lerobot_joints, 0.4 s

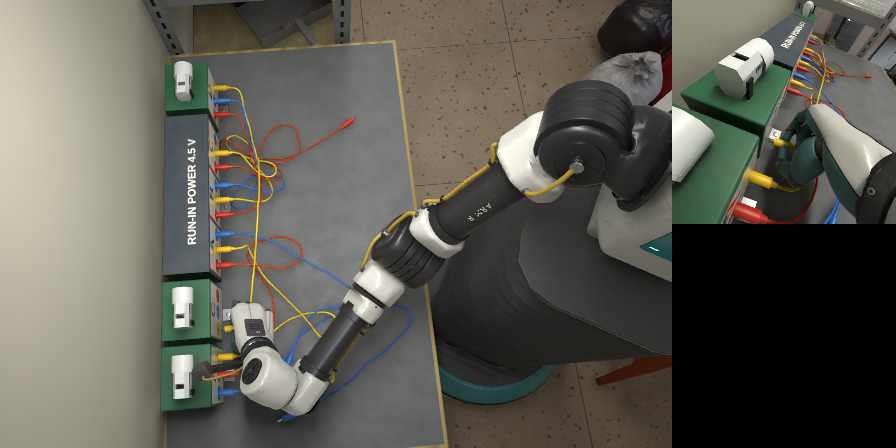R joints 22 22 56 -18 -97 148, 383 -557 35, 18 -33 -93, -88 -48 0, 0, tips 18 36 106, 19 56 107, 6 45 62, -10 44 56, -23 42 50. Torso joints 418. Base. Camera 388 -332 1094, -26 -12 -96, -42 91 0
{"j1.pos": 22.0, "j2.pos": 22.2, "j3.pos": 55.6, "j4.pos": -17.6, "j5.pos": -96.8, "j6.pos": 147.8, "grip.pos": 0, "thumb_x.pos": 17.6, "thumb_y.pos": 35.6, "thumb_z.pos": 105.5, "index_x.pos": 18.6, "index_y.pos": 56.3, "index_z.pos": 107.2, "middle_x.pos": 6.3, "middle_y.pos": 45.4, "middle_z.pos": 62.1, "ring_x.pos": -9.9, "ring_y.pos": 43.5, "ring_z.pos": 55.6, "little_x.pos": -22.6, "little_y.pos": 41.7, "little_z.pos": 50.4, "t1.pos": 418.2, "forward.pos": 0.0, "left.pos": 0.0, "turn_left.pos": 0.0}

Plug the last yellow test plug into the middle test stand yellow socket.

{"j1.pos": 23.7, "j2.pos": 22.5, "j3.pos": 52.7, "j4.pos": -18.0, "j5.pos": -95.3, "j6.pos": 147.8, "grip.pos": 0, "thumb_x.pos": 19.3, "thumb_y.pos": 46.3, "thumb_z.pos": 99.5, "index_x.pos": 20.6, "index_y.pos": 45.5, "index_z.pos": 100.5, "middle_x.pos": 6.3, "middle_y.pos": 45.4, "middle_z.pos": 62.2, "ring_x.pos": -9.9, "ring_y.pos": 43.6, "ring_z.pos": 55.6, "little_x.pos": -22.3, "little_y.pos": 41.6, "little_z.pos": 50.5, "t1.pos": 418.2, "forward.pos": 0.0, "left.pos": -0.1, "turn_left.pos": 0.0}
